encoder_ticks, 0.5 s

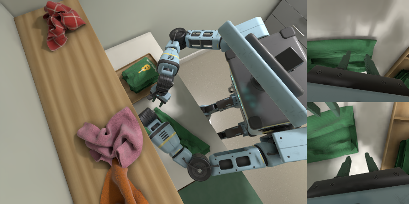R joints 91 35 -72 109 -117 86 26, 499 -110 70, 18 17 -97, 68 -73 0, 42. L joints 101 9 -77 69 -106 93 86, 566 20 70, -5 -4 -100, 48 -88 1, 42. Torso joints 391. Base. Camera 580 236 1044, -6 -34 -94, -99 15 0
3080,2447,1227,3294,717,3022,2343,42,3196,2145,1174,2829,841,3105,3028,42,391,0,0,2048

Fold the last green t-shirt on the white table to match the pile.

3084,2401,1221,3267,707,3031,2371,42,3208,2060,1188,2661,835,3084,3106,42,391,0,0,2048
